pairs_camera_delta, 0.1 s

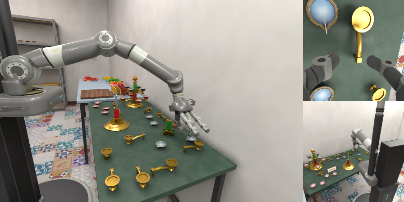R 179 160 766, 20 98 -2, 40 -10 -91, 43, tips 0 -35 176, 30 122 159, 0 32 178, -30 122 159. Base. Camera 455, 5 -96 -28

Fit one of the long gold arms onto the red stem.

position x=+22 y=+19 z=-4 rotation rx=-0.5 ry=+2.8 rz=-2.6 grip=+1 thumb thumb_x=+0 thumb_y=+0 thumb_z=+0 index index_x=+0 index_y=+3 index_z=-3 middle middle_x=+0 middle_y=+0 middle_z=+0 ring ring_x=+0 ring_y=+3 ring_z=-3
